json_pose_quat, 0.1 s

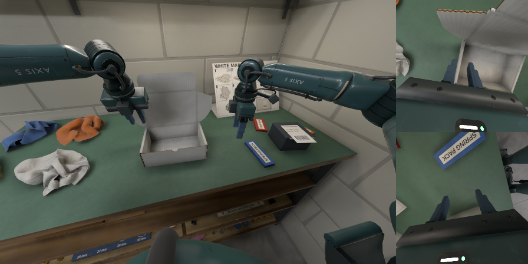R 478 -245 951, 0 0 -100, -97 25 0, 61. L 539 110 1001, 35 -2 -94, -3 -100 1, 26. Base. Camera 114 -17 1246, 78 -16 -61, -20 -98 0
{"right": {"position": [0.478, -0.245, 0.951], "rotation": [0.003, 0.611, -0.792, 0.000], "gripper": 0.061}, "left": {"position": [0.539, 0.110, 1.001], "rotation": [0.006, 0.984, -0.013, 0.176], "gripper": 0.026}, "base": [0.000, 0.000, 0.000]}

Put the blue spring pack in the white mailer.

{"right": {"position": [0.468, -0.270, 0.952], "rotation": [0.003, 0.460, -0.888, -0.001]}}
